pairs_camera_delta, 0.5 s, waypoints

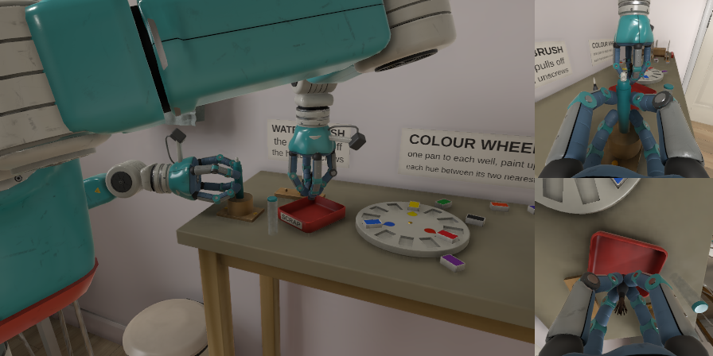R 83 22 710, 2 94 34, -99 7 -13, 7, tips 0 -11 123, 9 0 122, 0 9 122, -11 0 122. L -62 1 731, 100 0 -5, -5 -42 -91, 20, tips 0 16 122, 17 0 122, 0 -17 122, -17 0 122. Base. Camera 1187, -3 -94 -35

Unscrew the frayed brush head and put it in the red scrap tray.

R: position x=+1 y=+19 z=+7 rotation rx=+0.1 ry=-0.2 rz=+0.0 grip=-7 thumb thumb_x=+0 thumb_y=+18 thumb_z=-11 index index_x=-22 index_y=-4 index_z=-15 middle middle_x=-2 middle_y=-21 middle_z=-15 ring ring_x=+24 ring_y=-4 ring_z=-16 | L: position x=+0 y=+0 z=+0 rotation rx=+0.0 ry=-0.3 rz=-0.2 grip=-15 thumb thumb_x=+1 thumb_y=-20 thumb_z=-12 index index_x=-26 index_y=+5 index_z=-16 middle middle_x=+7 middle_y=+22 middle_z=-13 ring ring_x=+20 ring_y=+5 ring_z=-12 | base forward=+0 left=+0 turn_left=-0.1
